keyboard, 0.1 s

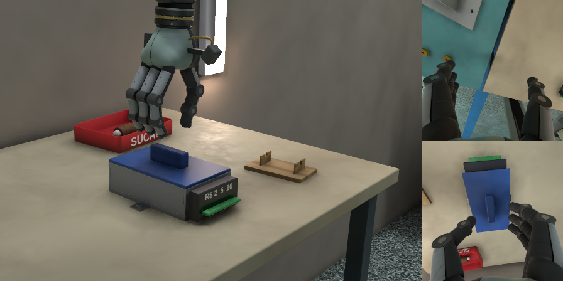R -58 273 943, -4 100 -6, -65 -7 -75, 60, tips 0 -40 145, 23 37 147, 0 37 147, -23 37 147. L -290 242 606, 0 100 0, 43 0 90, 126, tips 0 76 145, 23 -74 147, 0 -74 147, -23 -74 147. Base. Camera 401, 1 31 95, 100 -3 0

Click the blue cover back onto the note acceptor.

R> a1 r16 s4
